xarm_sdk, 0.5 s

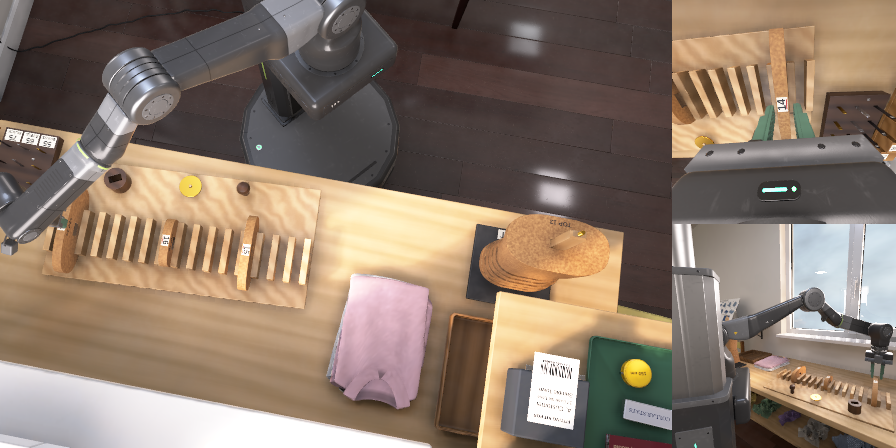R -2 -746 142, 0 0 -100, -72 -70 0, 26. Base. Camera 623 -439 1478, -16 14 -98, 62 78 1
arm.set_servo_cartesian([-2.4, -746.3, 141.6, 180.0, 0.4, -45.9])
arm.set_gripper_position(202)
base.move(0.0, 0.0, 0.0)

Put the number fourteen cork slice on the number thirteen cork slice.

arm.set_servo_cartesian([-0.6, -744.4, 140.9, 179.9, 0.3, -45.9])
base.move(-0.1, -0.1, 0.0)
